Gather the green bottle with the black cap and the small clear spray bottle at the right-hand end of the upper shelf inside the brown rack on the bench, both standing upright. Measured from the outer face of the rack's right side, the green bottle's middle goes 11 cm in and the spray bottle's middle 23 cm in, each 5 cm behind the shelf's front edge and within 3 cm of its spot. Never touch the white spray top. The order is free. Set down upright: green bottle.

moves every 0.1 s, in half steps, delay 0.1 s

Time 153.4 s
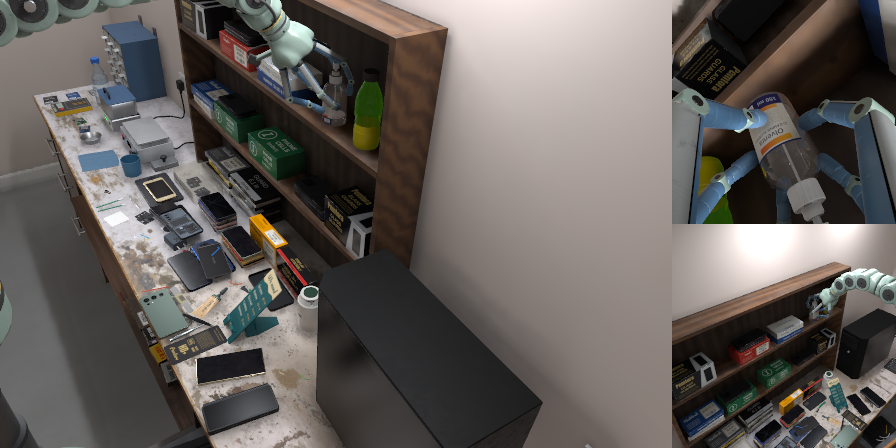C538 R504623517556579527571438534062t500464691i530490691m522531691r478530691l471491691e415556470

Rt500494500i507498500m503504500r497504500l494498500
Rt500489500i514495500m506508500r494509500l485495500
Rt500486500i517495500m508511500r492511500l482494500
Rt500491501m505507501
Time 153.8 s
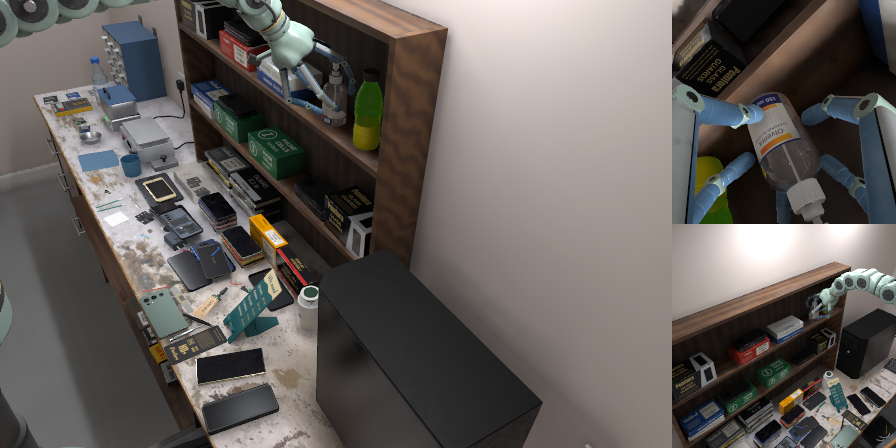C538 R504623517556579527571438534079t500454691i541487692m527537691r473537691l460487692e415556470

hold
hold
Rt500498500i503499500m502502500r498502501l497499500
R491494495t500495500i506498500m503505500r497504501l494498500
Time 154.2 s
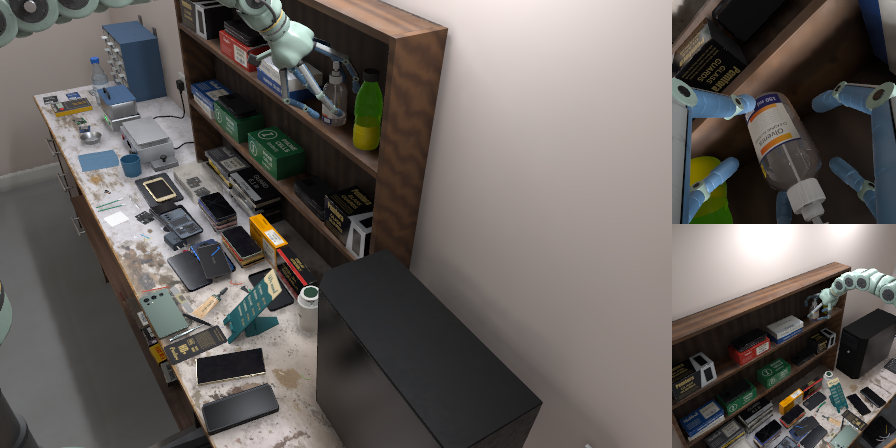C538 R504623517556579527571438534094t500447692i550484691m531543692r469543691l450484692e415556470

R478486489r497504500
R463478481
R452468477
R437464469
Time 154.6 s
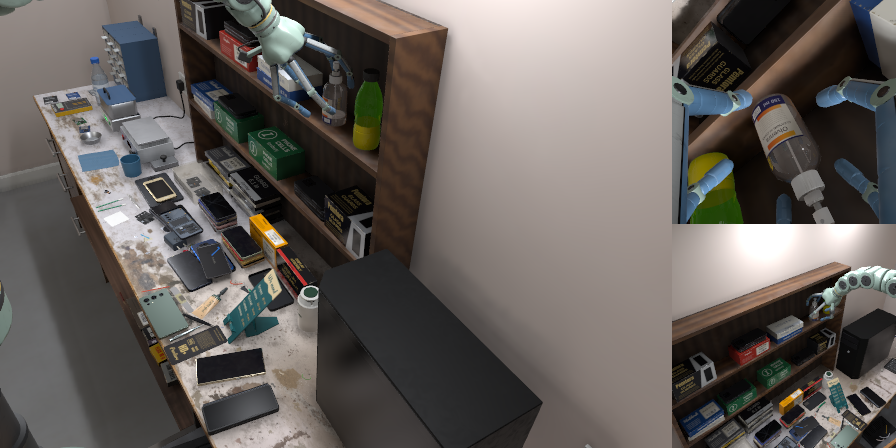C538 R498618513557578527570437534103t500442692i555482691m534547692r466547691l445482692e409544467

R425458463t500497500i503499500m502502500r499502500l497499500
R417456460t500491500i508497500m505507500r495506500l492497500
R417458460t500487500i512496500m508511500r492511500l488496500
R426462465t500490500i510497500l490497500
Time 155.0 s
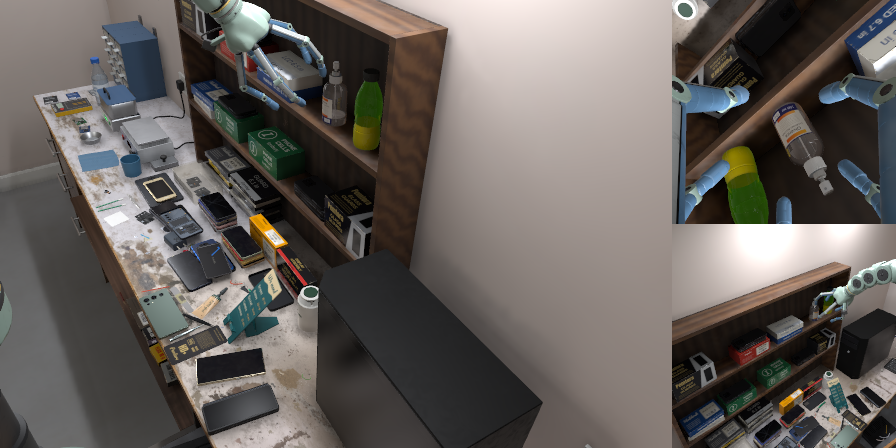C538 R481609505557577528570436534121t500433692i563479692m539554692r461554691l437479692e394527461

R439468469
R458476478
R474486488
R487494496
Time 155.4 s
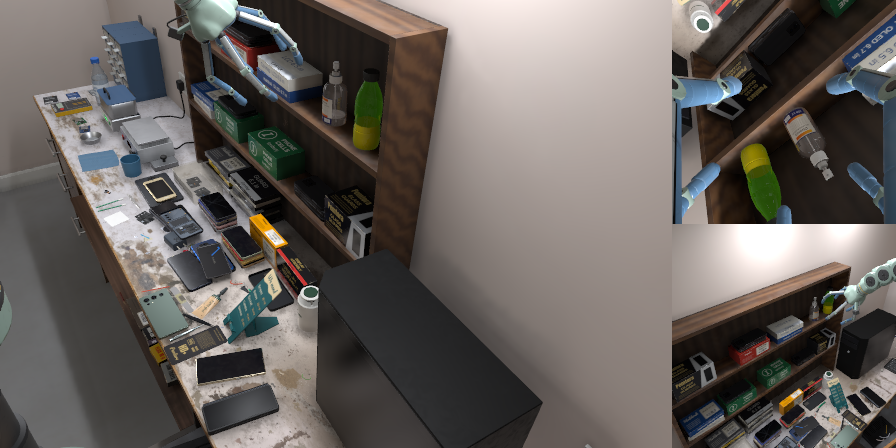C538 R471604500556578527570437534131t500428692i568478692m542558692r458558691l432478692e385519457

hold
hold
hold
hold
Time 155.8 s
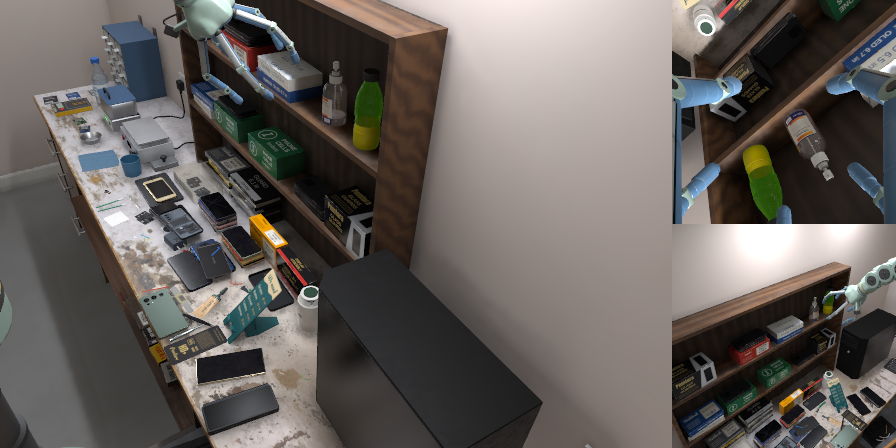C538 R470604500556578527571438534131t500428692i568478692m542558692r458558691l432478692e384519457

hold
hold
hold
hold
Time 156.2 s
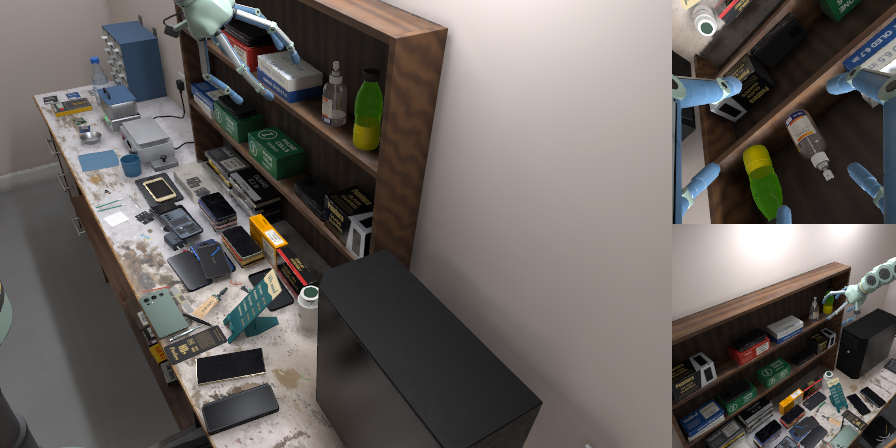C538 R470604500556579527571438534131t500428692i568478692m542558692r458558691l432478692e385519457

hold
hold
hold
hold
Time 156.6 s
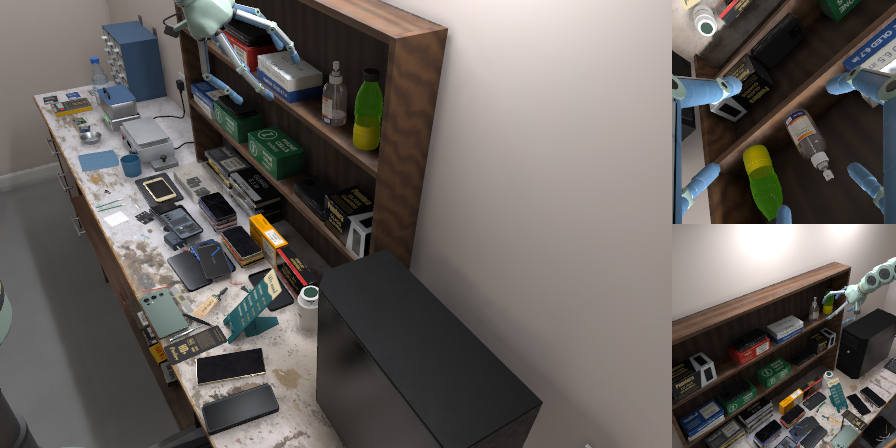C538 R470604500556579527571438534131t500428692i568478692m542558692r458558691l432478692e385519457

done
